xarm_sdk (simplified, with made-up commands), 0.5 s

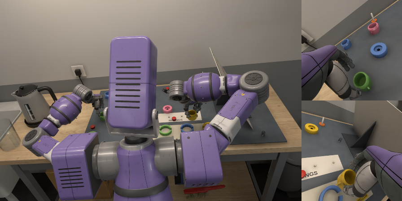R 455 -221 118, 1 1 -100, 65 -76 0, 37, tips 15 21 124, 24 74 125, 6 73 125, -10 42 56. L 596 278 78, 0 0 -100, -100 1 0, 53, tips 15 -13 124, 24 -81 125, 6 -81 125, -10 -40 66. Base. Camera -406 -110 855, 80 8 -59, 0 -99 -12
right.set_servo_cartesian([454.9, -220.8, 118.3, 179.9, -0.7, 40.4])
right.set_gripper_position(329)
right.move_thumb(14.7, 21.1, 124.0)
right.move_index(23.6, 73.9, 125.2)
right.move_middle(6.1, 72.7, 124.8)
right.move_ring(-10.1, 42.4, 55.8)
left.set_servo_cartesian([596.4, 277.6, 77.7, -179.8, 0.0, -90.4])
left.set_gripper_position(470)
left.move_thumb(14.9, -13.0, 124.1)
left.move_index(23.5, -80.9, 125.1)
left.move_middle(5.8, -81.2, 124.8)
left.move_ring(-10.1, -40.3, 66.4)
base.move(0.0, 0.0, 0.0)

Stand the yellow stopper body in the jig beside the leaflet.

right.set_servo_cartesian([429.7, -301.3, 84.1, 179.8, -0.2, 40.3])
right.set_gripper_position(198)
right.move_thumb(16.1, 37.9, 120.1)
right.move_index(22.5, 64.6, 123.3)
right.move_middle(6.0, 65.2, 122.2)
left.set_servo_cartesian([596.3, 277.6, 77.3, -179.8, 0.1, -90.3])
left.set_gripper_position(473)
left.move_thumb(15.1, -12.6, 124.1)
left.move_index(23.3, -81.2, 124.9)
left.move_middle(5.8, -81.4, 124.8)
left.move_ring(-10.1, -40.3, 66.5)
